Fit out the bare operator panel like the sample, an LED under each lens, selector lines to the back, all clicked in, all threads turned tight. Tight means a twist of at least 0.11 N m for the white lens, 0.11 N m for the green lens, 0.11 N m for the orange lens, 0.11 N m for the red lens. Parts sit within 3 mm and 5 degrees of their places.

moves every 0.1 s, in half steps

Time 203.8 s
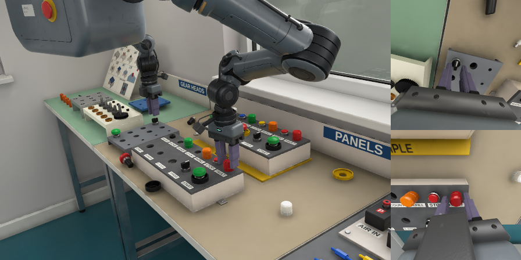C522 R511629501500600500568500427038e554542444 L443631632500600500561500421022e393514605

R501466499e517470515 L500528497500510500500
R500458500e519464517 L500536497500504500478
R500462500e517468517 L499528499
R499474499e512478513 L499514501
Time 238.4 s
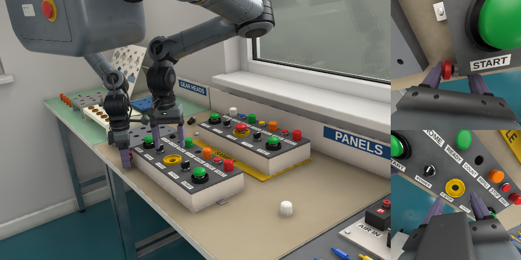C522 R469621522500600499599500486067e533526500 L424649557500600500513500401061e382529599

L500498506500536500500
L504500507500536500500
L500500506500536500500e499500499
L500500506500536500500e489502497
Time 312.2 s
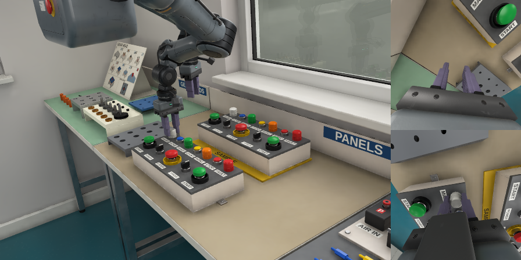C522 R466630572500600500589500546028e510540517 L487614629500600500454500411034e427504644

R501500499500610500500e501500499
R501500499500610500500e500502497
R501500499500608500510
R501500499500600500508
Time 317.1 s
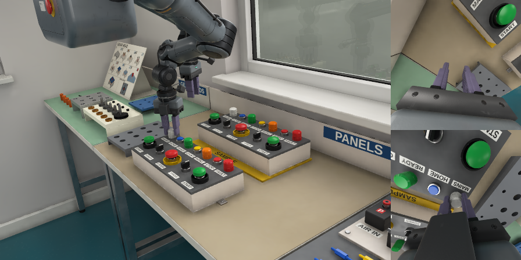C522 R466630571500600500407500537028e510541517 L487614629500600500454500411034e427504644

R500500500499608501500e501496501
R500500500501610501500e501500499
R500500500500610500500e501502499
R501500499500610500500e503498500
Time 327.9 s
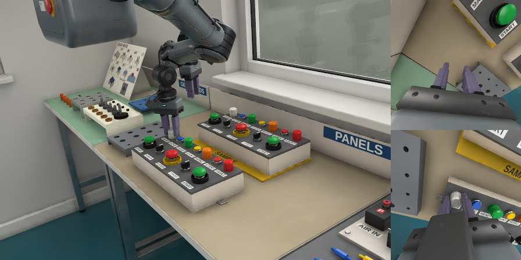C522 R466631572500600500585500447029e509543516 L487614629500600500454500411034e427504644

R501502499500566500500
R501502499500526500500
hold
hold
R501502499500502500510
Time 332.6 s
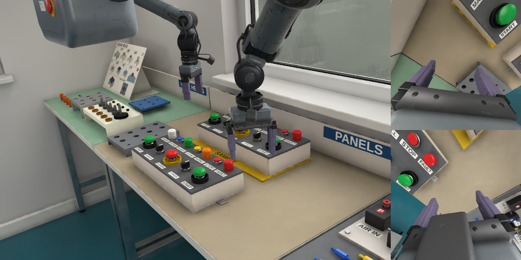C522 R526613478500600500600500508094e542502418 L487614629500600500454500411094e427504644

hold
hold
hold
hold
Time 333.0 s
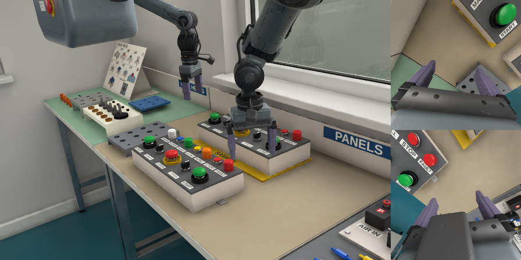C522 R526613478500600500600500508094e542502418 L487614629500600500454500411094e427504644

done
